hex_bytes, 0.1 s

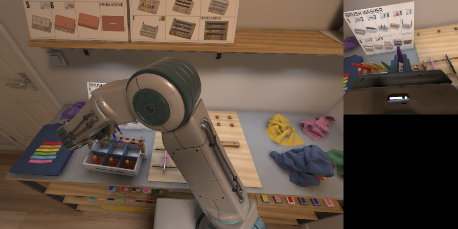R -259 497 432, 12 63 77, 99 -1 -14, 11. Base. Camera 801, 0 72 69, 100 0 0

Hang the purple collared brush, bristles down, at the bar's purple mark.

800800800800800800FFF800800800
